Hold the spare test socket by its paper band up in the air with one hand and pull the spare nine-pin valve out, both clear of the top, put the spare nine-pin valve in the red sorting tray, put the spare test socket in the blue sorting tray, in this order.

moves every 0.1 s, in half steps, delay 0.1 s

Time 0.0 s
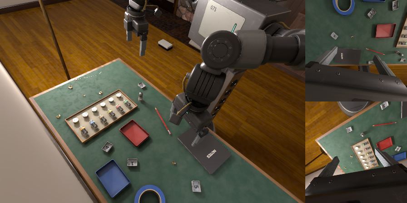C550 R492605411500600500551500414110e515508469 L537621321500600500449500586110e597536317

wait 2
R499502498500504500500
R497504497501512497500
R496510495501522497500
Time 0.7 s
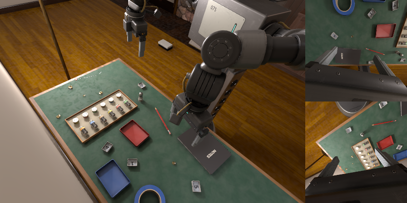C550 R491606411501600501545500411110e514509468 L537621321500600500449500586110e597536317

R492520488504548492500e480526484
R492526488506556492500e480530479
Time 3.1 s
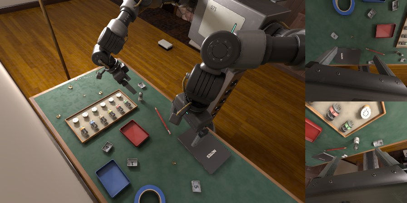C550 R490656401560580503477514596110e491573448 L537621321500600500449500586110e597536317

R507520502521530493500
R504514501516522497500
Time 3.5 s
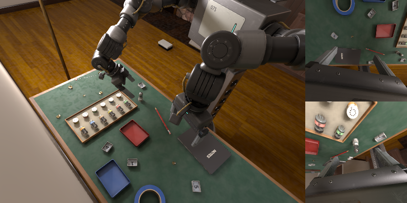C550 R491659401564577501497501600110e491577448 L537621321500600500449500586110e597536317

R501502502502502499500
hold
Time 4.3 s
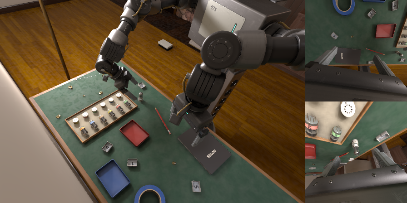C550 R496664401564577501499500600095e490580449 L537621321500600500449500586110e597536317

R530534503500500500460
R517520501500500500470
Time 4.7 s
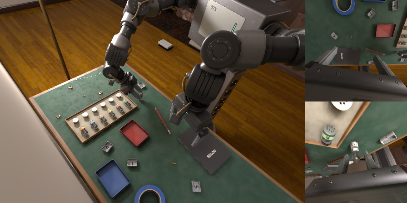C550 R502671401564577501498500600036e489585451 L537621321500600500449500586110e597536317

R500498500500500500478
hold
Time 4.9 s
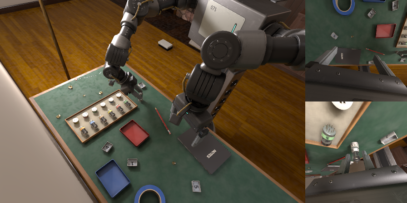C550 R502671401564577501499500600036e489585451 L537621321500600500449500586110e597536317

hold
hold
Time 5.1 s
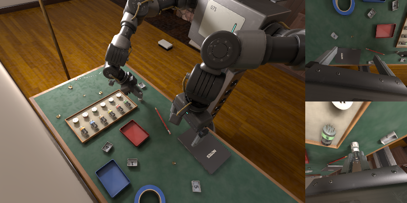C550 R502671401564577501499500600021e489584451 L537621321500600500449500586110e597536317

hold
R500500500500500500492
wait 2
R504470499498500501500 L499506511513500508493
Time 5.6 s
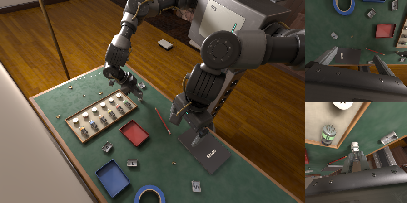C550 R502671401564577501498500600021e489584451 L537621321500600500449500586110e597536317

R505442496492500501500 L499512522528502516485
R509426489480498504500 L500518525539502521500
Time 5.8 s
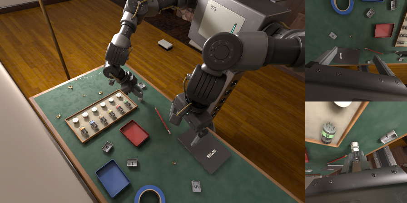C550 R502666401564577499499502600021e487581454 L537622323496600508449491586105e601539314

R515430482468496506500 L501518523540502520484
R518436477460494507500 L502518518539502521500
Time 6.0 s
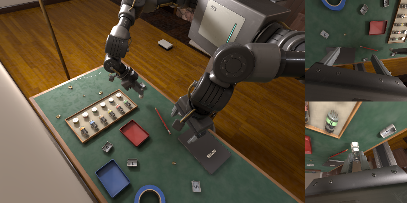C550 R503659399562578493497511599022e483578460 L537624325489597521451477584089e606544310

R519440475456494508500 L502518518539502521493
R521446470456494508500 L503516516539502523500
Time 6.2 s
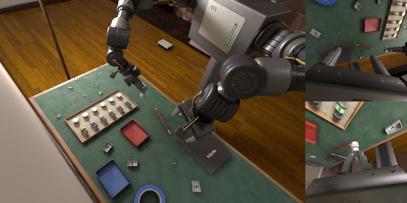C550 R505654397560578484494524597021e479576468 L537626327483593532454464581082e611549307

R527450466456494508500 L506518513541502522492
R532456464458494506500e482504548 L509518509539502523500e554554478
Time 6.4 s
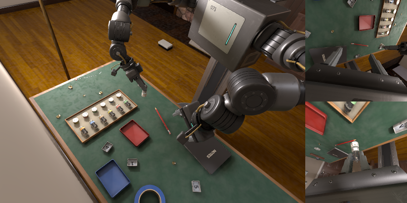C550 R507649394558577474492537592021e477576473 L538627328477587544457450575074e617555304

R534460463458494506500 L508516512539502521493e547552482
R534466463458496508500 L507514515539502521500
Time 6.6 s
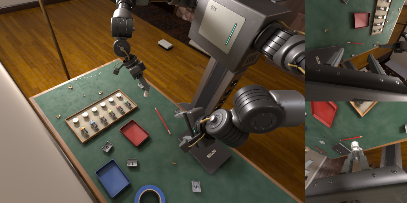C550 R510646391557575467489546588021e476576476 L538629329473581552460441570067e619557303

R532468464456496508500 L505514515540500520493
R534472463456494508500 L505514515539500521500
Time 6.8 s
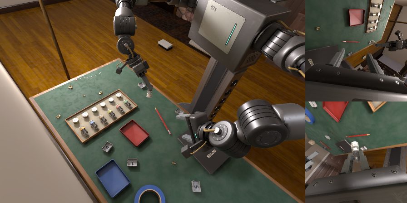C550 R513643388556572458487558581021e475577479 L539630330468572562465430563060e623562302

R535474461456494508500 L503512516539502523493
R536478463458494508500 L502510518539502523500
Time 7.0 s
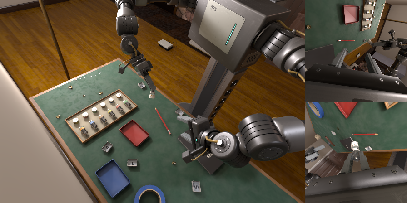C550 R517640383555565448482570569021e474581482 L539631332463558573472419551053e628571300

R532480464458496508500 L501510521539502521500
R531484466456494508500 L496508527540502520500
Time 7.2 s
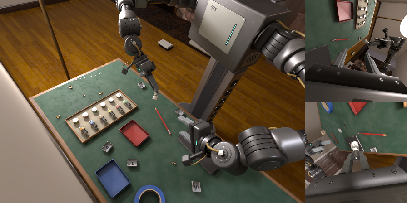C550 R520638380554559440479578559021e474585484 L539632334460546579478411540053e630577300

R532484468456494508500 L494506532539502521500
R528486472456494508500 L491504537539500521500
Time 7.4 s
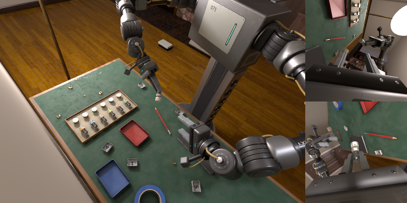C550 R522637377554554435477584550021e474587484 L539633336459536584483407531053e630580300

R525488475458496508500 L489500542539500521497
R520490478458496508500 L483498550539502521500
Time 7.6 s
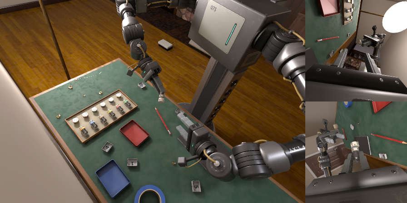C550 R526635374554544428473590534021e475594485 L538633340457519588491402517053e631591300

R518490484458494508500 L479498556536502520500
R511492488458494508500e508546512 L475500557523500513500
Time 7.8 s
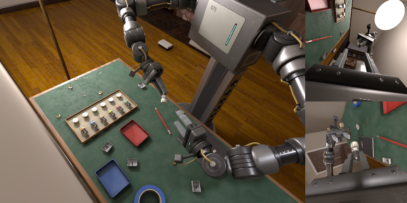C550 R527634372554537424471592525021e475596486 L537633344457509590496400508050e631594301

R508494491462496506500 L475500552
R505494496472498505500 L483498537
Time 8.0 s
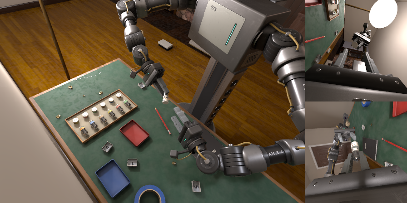C550 R528634371555526420467594509021e476602487 L533633350457500590500400500050e629602303

R504498499486498503500
L499500504
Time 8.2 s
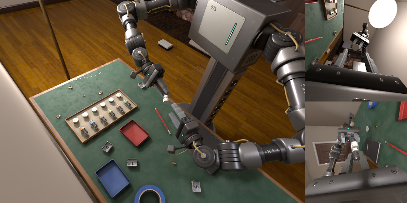C550 R528633371555522419466594503021e477604488 L533633352456500590500400500050e628602303

hold
R500500500500500500500
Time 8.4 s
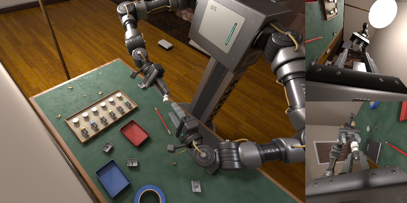C550 R528633371555522419466594502021e477605488 L533633353456500590500400500050e628602303

hold
hold
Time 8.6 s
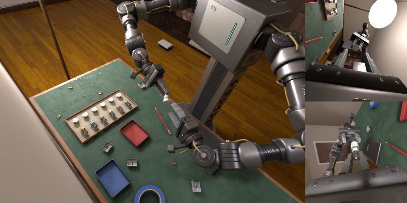C550 R528633371555522419466594502021e477605488 L533633353456500590500400500050e628602303

hold
L500500500
L499500503500500500495
L492500515
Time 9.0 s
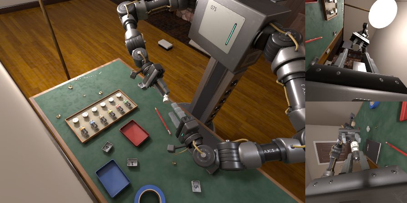C550 R528633371555522419466594503021e477605488 L533633353456500590500400500050e628602303

L486500528502500499489e485502501
L483500537
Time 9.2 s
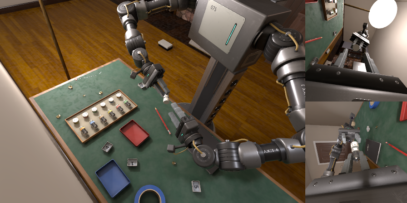C550 R528633371555522419466594503021e477605488 L532633354456500590500400500050e627603303

L481502538500500500486
L482500535
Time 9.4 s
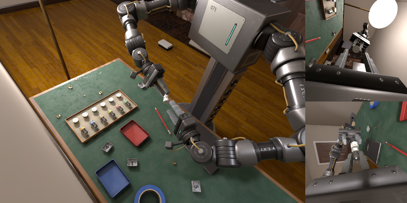C550 R528633371555522419466594503021e477605488 L530633358456500590500400500036e625603303

L486500528
L491500518
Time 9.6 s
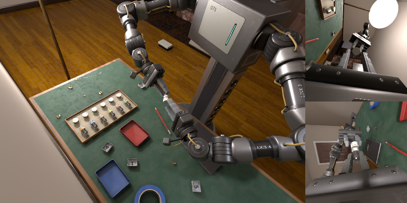C550 R528633371555522419466594503021e477605488 L529633360456500590500400500036e624604303

hold
hold
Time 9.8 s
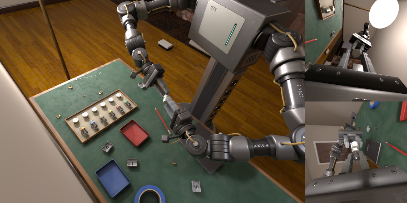C550 R528633371555522419466594502021e477605488 L528633362456500590500400500036e623604304

L502500499500500500481
hold
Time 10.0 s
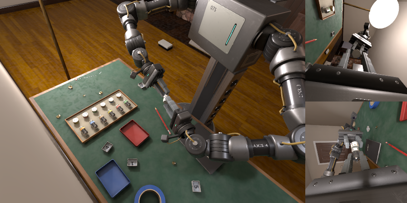C550 R528633371555522419466594503021e477605488 L528633362456500590500400500036e623604304

hold
hold
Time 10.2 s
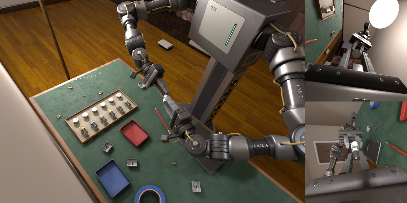C550 R528633371555522419466594503021e477605488 L528633362456500590500400500024e623604304

hold
hold
R503498508 L501500502500500500491
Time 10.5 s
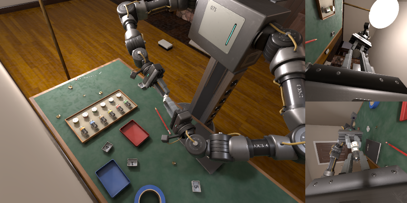C550 R528633371555522419466594503021e477605488 L528633362456500590500400500024e623604304

R503498514
R503500520 L500500500
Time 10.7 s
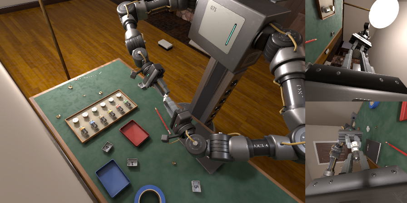C550 R529633372554522419466594503021e477605489 L528633363457500590500400500024e623604304

R501500523 L499500496
R503500527 L499500492500498500500
